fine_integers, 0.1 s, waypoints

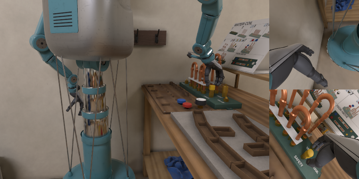R 319 -536 863, 0 0 -100, 79 -61 0, 43, tips 14 17 124, 21 76 125, 4 75 125. L 71 255 622, -52 0 -85, -85 0 52, 96, tips 15 12 123, 21 -106 124, 4 -106 125. Base. Camera -720 -690 1078, 83 50 -25, 52 -85 0
31878,-53588,86323,-28172,-13895,-76,4344,1446,1702,12378,2125,7580,12502,432,7513,12515,7065,25471,62209,19123,-19120,-5384,9600,1513,1197,12310,2122,-10566,12424,412,-10620,12530,0,0,0

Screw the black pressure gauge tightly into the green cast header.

29129,-52922,88323,-28451,-13369,-59,5900,1546,802,12378,2125,8480,12502,432,8513,12515,6974,25493,62305,19147,-19126,-5365,9600,1513,1197,12310,2123,-10566,12424,412,-10619,12530,-15,3,-1
